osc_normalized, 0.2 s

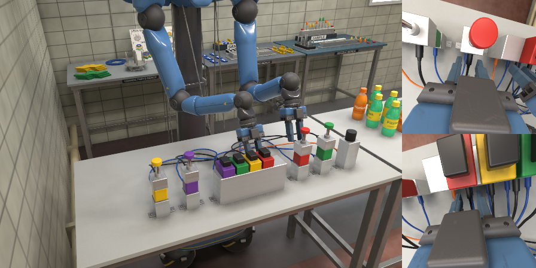R 538 49 965, 42 5 -90, 1 -100 -5, 34. L 538 227 1014, 43 -5 -90, 0 -100 6, 34. Base. Camera 1463 -494 1629, -84 29 -47, 34 94 -2

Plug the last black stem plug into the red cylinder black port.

[-0.087, -0.030, 0.109, -0.014, 0.000, 0.001, -0.20, -0.092, 0.013, 0.102, 0.014, 0.000, 0.000, -0.24, 0.002, 0.000, 0.000]
